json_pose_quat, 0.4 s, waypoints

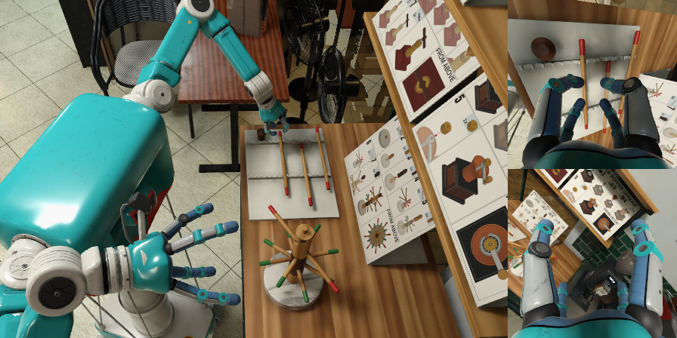R 421 -203 1490, 78 58 -24, 58 -81 -8, 126, tips 0 -73 123, 72 0 123, 0 72 123, -72 0 123. L 338 550 966, 34 16 -93, 36 89 28, 36, tips 0 24 123, 25 0 123, 0 -25 123, -25 0 123. Base. Camera 543 -461 2054, -17 59 -79, 95 31 2
{"right": {"position": [0.421, -0.203, 1.490], "rotation": [0.217, -0.756, -0.216, -0.579], "gripper": 0.126, "thumb": [0.000, -0.073, 0.123], "index": [0.072, 0.000, 0.123], "middle": [0.000, 0.072, 0.123], "ring": [-0.072, 0.000, 0.123]}, "left": {"position": [0.338, 0.550, 0.966], "rotation": [0.152, 0.204, 0.961, 0.114], "gripper": 0.036, "thumb": [0.000, 0.024, 0.123], "index": [0.025, 0.000, 0.123], "middle": [0.000, -0.025, 0.123], "ring": [-0.025, 0.000, 0.123]}, "base": [0.000, 0.000, 0.000]}

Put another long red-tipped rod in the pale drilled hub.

{"right": {"position": [0.422, -0.203, 1.489], "rotation": [0.216, -0.755, -0.215, -0.580]}, "left": {"position": [0.334, 0.560, 0.962], "rotation": [0.155, 0.204, 0.960, 0.111]}}
